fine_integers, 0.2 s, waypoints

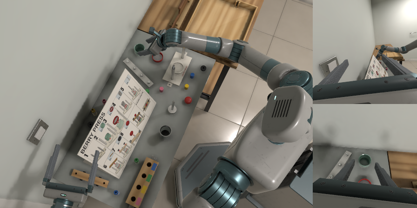R 775 -158 70, 60 14 -79, 22 -98 -1, 77. L 522 450 406, 54 -84 -7, -84 -54 -2, 128. Base. Camera 176 431 1434, 23 -27 -93, -75 -66 0
77501,-15831,7013,-28856,-3143,-9861,7690,52183,44978,40607,16800,-9311,15799,12800,0,0,0

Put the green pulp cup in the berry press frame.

78169,-15641,6016,-28857,-3141,-9858,7690,52178,44967,40621,16799,-9324,15808,12800,3,6,1
